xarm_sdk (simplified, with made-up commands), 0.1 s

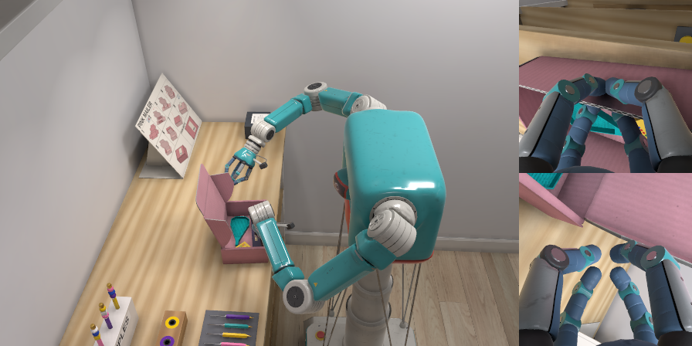R 515 -204 999, 54 58 -61, 81 -16 56, 16, tips 0 -15 123, 15 0 123, 0 15 123, -15 0 123. L 382 -26 910, -1 -47 -88, -65 67 -35, 3, tips 0 8 122, 7 0 122, 0 -9 123, -6 0 122. Base. Camera 268 1186 2196, 8 -76 -64, -100 -6 -5
right.set_servo_cartesian([515.3, -203.9, 999.0, 137.7, -33.8, 105.5])
right.set_gripper_position(111)
right.move_thumb(0.0, -14.6, 123.2)
right.move_index(14.7, 0.0, 122.8)
right.move_middle(0.0, 15.2, 123.0)
right.move_ring(-14.7, 0.0, 123.0)
left.set_servo_cartesian([382.0, -26.4, 909.8, -158.5, -18.3, -142.8])
left.set_gripper_position(19)
left.move_thumb(0.0, 7.6, 122.0)
left.move_index(6.5, 0.0, 122.1)
left.move_middle(0.0, -8.6, 122.5)
left.move_ring(-6.1, 0.0, 122.0)
base.move(0.0, 0.0, 0.0)

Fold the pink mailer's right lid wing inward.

right.set_servo_cartesian([518.2, -188.5, 1001.1, 137.4, -36.8, 98.1])
right.move_thumb(0.0, -14.4, 123.4)
right.move_index(17.8, 0.0, 123.9)
right.move_middle(0.0, 15.1, 123.0)
right.move_ring(-15.2, 0.0, 123.3)
left.set_servo_cartesian([381.1, -26.0, 892.5, -160.1, -18.4, -142.8])
left.set_gripper_position(0)
left.move_thumb(0.0, -20.1, 98.5)
left.move_index(-29.5, 0.0, 84.3)
left.move_middle(0.0, 28.9, 85.1)
left.move_ring(30.8, 0.0, 84.2)
base.move(0.1, 0.0, 0.0)
